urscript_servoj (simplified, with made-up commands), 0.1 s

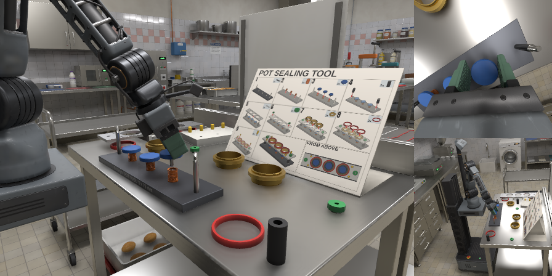R joints 44 4 138 39 18 -61, 346 -231 99, 41 -14 -90, -33 -95 0, 50. Torso joints 519. Base. Camera 24 -754 273, 60 76 -24, 78 -62 -1
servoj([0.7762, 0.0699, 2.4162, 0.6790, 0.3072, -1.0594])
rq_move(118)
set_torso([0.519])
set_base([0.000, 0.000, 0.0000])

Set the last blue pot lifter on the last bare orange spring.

servoj([0.7771, 0.0741, 2.4150, 0.6860, 0.3056, -1.0680])
rq_move(145)
set_base([0.000, 0.000, -0.0001])
